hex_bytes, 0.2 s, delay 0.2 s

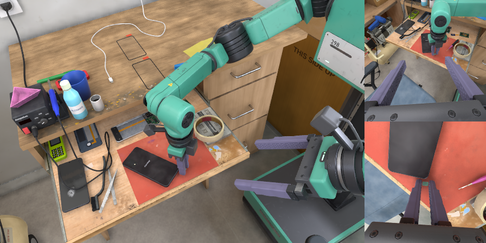R -48 672 418, -1 100 0, 37 1 93, 14. L 93 412 259, -67 59 45, 52 -5 85, 80. Camera 686, -6 75 66, 100 8 0

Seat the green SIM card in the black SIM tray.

7FD7C97FF80C80F6CED2E800800800800800800000
